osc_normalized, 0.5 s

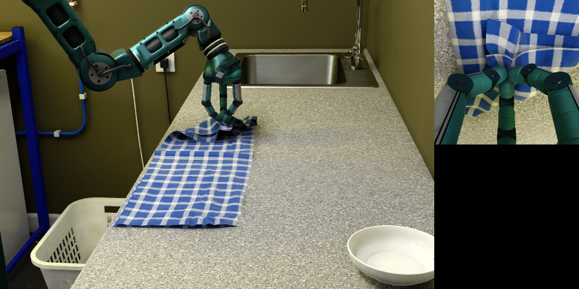R 488 -197 969, 0 0 -100, -34 94 0, 2, tips 0 -9 153, 9 5 150, -8 5 153. Camera -425 -1362 1432, 57 75 -34, 79 -62 -3

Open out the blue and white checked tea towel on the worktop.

[-0.023, -0.143, -0.156, 0.000, 0.000, 0.000, 1.00, 0.000, 0.000, 0.000, 0.000, 0.000, 0.000, 0.000, 0.000, 0.000]
